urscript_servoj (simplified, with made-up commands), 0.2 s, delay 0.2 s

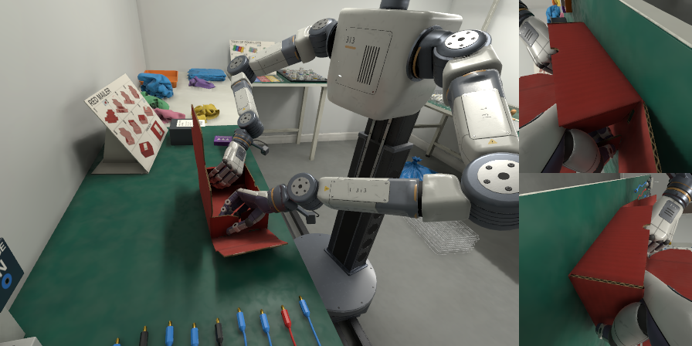R joints 54 47 -95 112 -2 -41 14, 517 -112 20, 68 -20 -70, 24 97 -5, 10, tips 9 30 124, 21 56 124, 4 56 125, -13 56 122, -27 55 109. L joints 53 45 -90 101 11 -19 -16, 567 96 25, 80 -1 -60, 7 99 8, 0, tips 14 -37 123, 20 -49 124, 3 -49 124, -12 -49 121, -28 -49 110. Torso joints 730. Base. Camera 773 556 496, -45 -73 -52, -87 49 6
right: servoj([0.9369, 0.8122, -1.6645, 1.9561, -0.0309, -0.7085, 0.2406])
right: rq_move(227)
right: set_thumb([0.009, 0.030, 0.124])
right: set_index([0.021, 0.056, 0.124])
right: set_middle([0.004, 0.056, 0.125])
right: set_ring([-0.013, 0.056, 0.122])
right: set_little([-0.027, 0.055, 0.109])
left: servoj([0.9207, 0.7896, -1.5631, 1.7595, 0.1984, -0.3248, -0.2756])
left: rq_move(255)
left: set_thumb([0.014, -0.037, 0.123])
left: set_index([0.020, -0.049, 0.124])
left: set_middle([0.003, -0.049, 0.124])
left: set_ring([-0.012, -0.049, 0.121])
left: set_little([-0.028, -0.049, 0.110])
set_torso([0.730])
set_base([0.000, 0.000, 0.0000])

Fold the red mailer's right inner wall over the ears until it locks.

right: servoj([0.8670, 0.8087, -1.6444, 1.9149, -0.1646, -0.6895, 0.2796])
right: rq_move(150)
right: set_thumb([0.017, 0.017, 0.123])
right: set_index([0.021, 0.072, 0.125])
right: set_middle([0.004, 0.070, 0.125])
right: set_ring([-0.013, 0.071, 0.122])
right: set_little([-0.028, 0.074, 0.109])
left: servoj([0.9236, 0.7845, -1.5690, 1.7430, 0.2116, -0.3242, -0.2704])
left: set_thumb([0.020, -0.072, 0.103])
left: set_index([0.019, -0.029, 0.113])
left: set_middle([0.005, -0.038, 0.118])
left: set_ring([-0.011, -0.043, 0.119])
set_torso([0.729])
set_base([0.000, 0.000, -0.0001])
